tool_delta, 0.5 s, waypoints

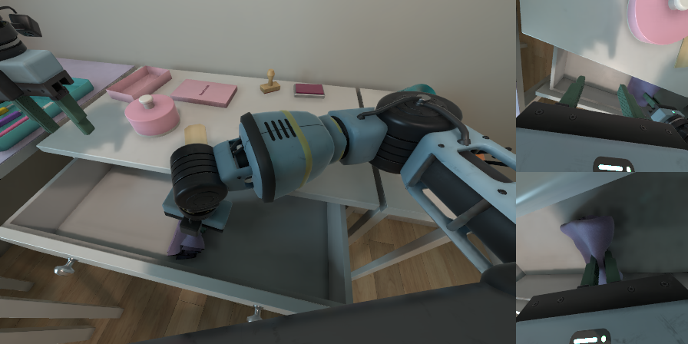R -134 412 167, -25 97 5, 94 25 -21, 13. L -357 226 286, -1 100 -1, 100 1 -6, 60. Base. Head -8 52. Camera 1146, 0 79 61, 100 0 0

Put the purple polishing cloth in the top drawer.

R501538506501500500494 L500500500500500502500 B500500500 E497501
